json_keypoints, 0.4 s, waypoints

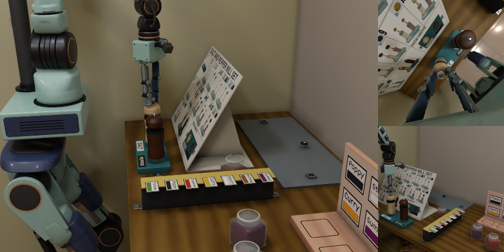R 302 41 182, 0 -1 -100, -60 -80 1, 33. Base. Camera 235 -1287 599, 13 92 -36, 99 -14 -1
{"arm": {"points": [302.1, 42.3, 302.2, 317.7, 61.9, 181.9, 286.0, 19.7, 182.5]}, "base": [0.0, 0.0, 0.000]}

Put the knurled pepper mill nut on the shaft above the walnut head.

{"arm": {"points": [312.2, 41.8, 335.3, 321.4, 68.3, 215.0, 304.3, 11.6, 215.7]}, "base": [-0.2, -0.3, 0.000]}
